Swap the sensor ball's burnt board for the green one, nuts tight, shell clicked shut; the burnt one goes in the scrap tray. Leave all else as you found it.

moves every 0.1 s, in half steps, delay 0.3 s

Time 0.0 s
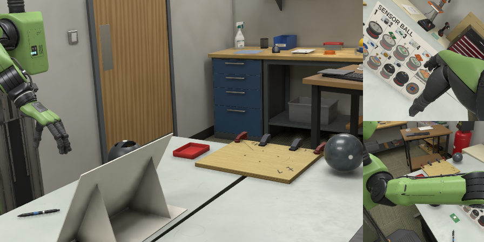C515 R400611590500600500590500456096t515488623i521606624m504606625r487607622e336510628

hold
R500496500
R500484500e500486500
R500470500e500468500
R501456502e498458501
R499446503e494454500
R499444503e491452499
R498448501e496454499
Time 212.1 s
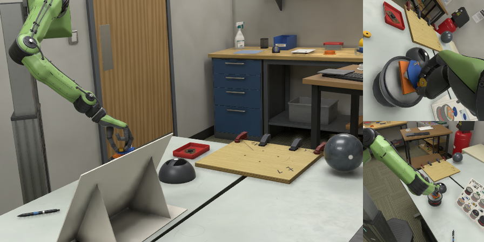C515 R436648694511597480597494525018t516530624i524563625m506564624r490540564e357549691

R501498497515604501500t502511497r500501497
R502500499507610502500t503513497i499493498m499495499
R500498500502614499500t503514496i499492498r500501497
R500498500499616498500
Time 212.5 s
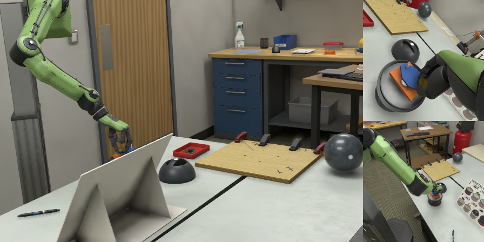C515 R436648694501600497595498468018t514530624i524563626m507563625r490540561e357551692

R502498499497616497500m500496498r500501498
R500498500496614495500t503514496
R498498501492608490500
R499498503488600485500
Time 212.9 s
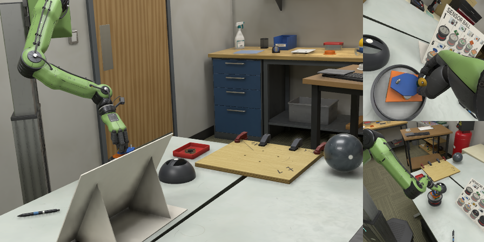C515 R436648694501600500540500408017t514530624i524562626m506562625r490542557e360565703

R499498503486592484500
R499498503484580484500t503511497i498494498m500497499
R499498503488550489500t501503499i499498499m500499499
R499498498495516498500t500499500i500501500m500501500
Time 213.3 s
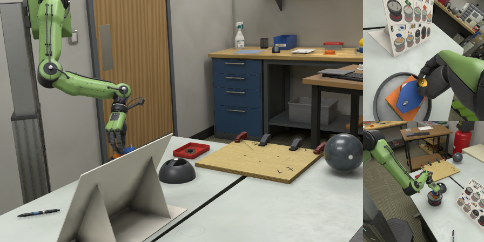C515 R436648694506600492462495407017t514530624i524563626m506562625r490542556e373576715

R499498496506474506500t500497500i500501500m500502500
R500498494513438512500t500497500i500503500m500503500
R500498494517414517500t500496500i500504500m500504500
R501500496514404516500t501496500i500506499m500505500r500499504
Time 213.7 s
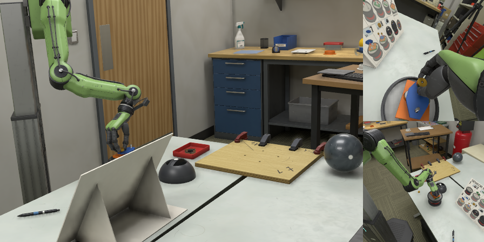C515 R436648694509598481430493429019t513530624i524564626m506563625r490542556e380579720

R502500499509396514500t501496500r500498506
R503500501506390511500t501498500i500502499r500498507
R501500502504384505500t501500500i500500501r500499505
R501502502503382501500r500500504
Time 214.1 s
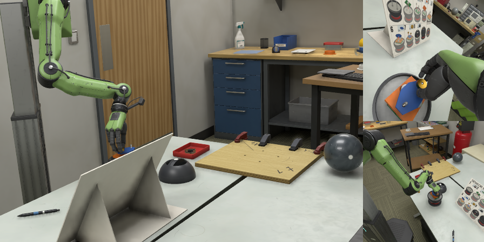C515 R436647693504600495480496402028t514525624i524568626m506567625r490542557e370574712

R501502502500384500500i500499500
R501500502497388499500t500504500i500495499m500497500
R499500503491392499500t500504500i500493499m500496500
R497500503482400498500t500504500i500495500
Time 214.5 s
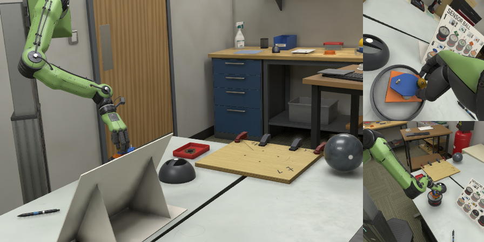C515 R436647694500600499559500420031t515523624i524570626m506569625r490540565e359561699

R498500505473410497500t500504500i500496500m500496500
R498500505470422494500i500497500m500496500
R497500503477450495500t500499500i499500500m500501500
R498500501491482499500t500505498i499498499m500500499r500500499
